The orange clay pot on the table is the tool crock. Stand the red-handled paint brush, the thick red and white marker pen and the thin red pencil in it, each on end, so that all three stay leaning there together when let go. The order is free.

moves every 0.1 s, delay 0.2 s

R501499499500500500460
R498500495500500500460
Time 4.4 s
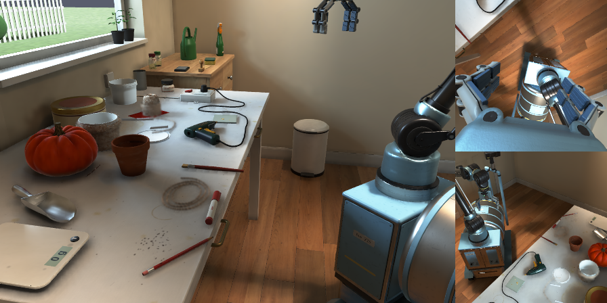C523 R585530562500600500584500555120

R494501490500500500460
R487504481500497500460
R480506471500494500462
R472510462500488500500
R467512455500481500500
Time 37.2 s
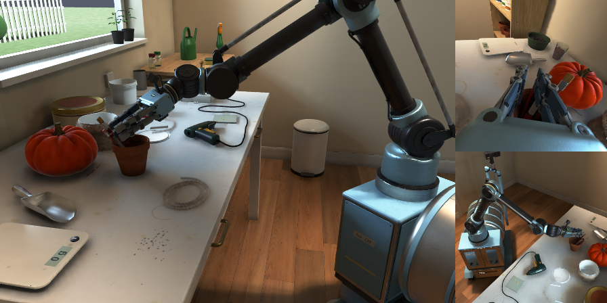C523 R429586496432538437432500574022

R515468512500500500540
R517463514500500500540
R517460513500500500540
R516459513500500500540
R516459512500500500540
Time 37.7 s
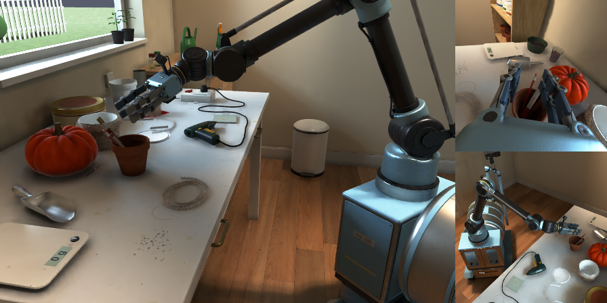C523 R434575501432538438432500574047

R513463511499500501540
R511467508499500501520
R508476506
R505485503
R502493501
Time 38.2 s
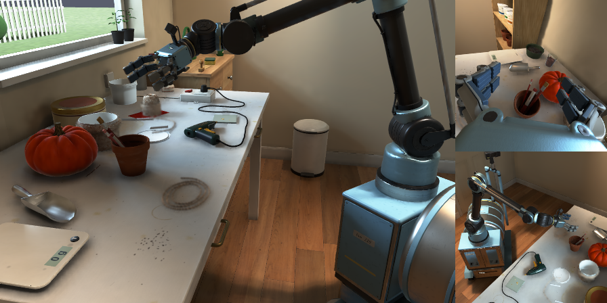C523 R441555507432538437432500574120

hold
hold
hold
hold
hold
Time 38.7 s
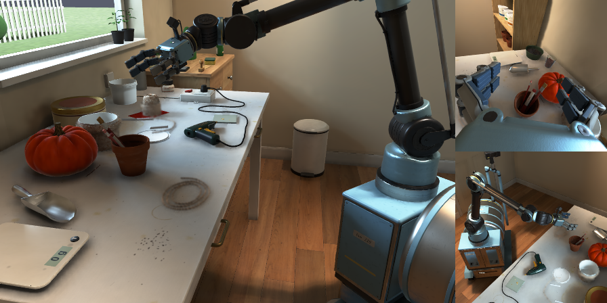C523 R443551508432538437432500574120

hold
hold
hold
hold
hold
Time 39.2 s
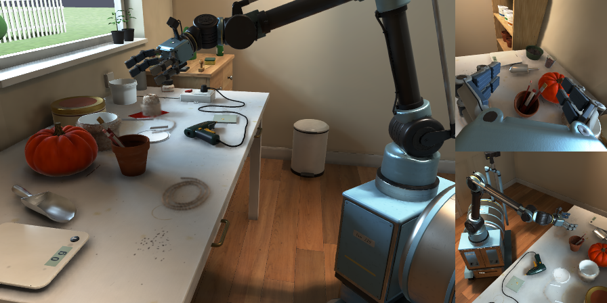C523 R442552508432538437432500574120

done
